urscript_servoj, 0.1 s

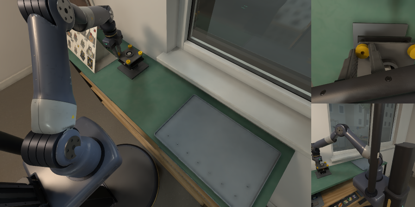R joints -39 58 56 0 66 -70, 518 371 123, 0 0 -100, 95 32 0, 23. Torso joints 557. Base. Camera 207 -304 691, 32 40 -86, 70 -71 -7
servoj([-0.6794, 1.0084, 0.9802, -0.0002, 1.1504, -1.2167])
rq_move(203)
set_torso([0.557])
set_base([0.000, 0.000, 0.0000])

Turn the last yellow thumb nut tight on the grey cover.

servoj([-0.6810, 1.0049, 0.9871, -0.0007, 1.1489, -0.7058])
rq_move(211)
set_base([0.000, 0.000, -0.0002])
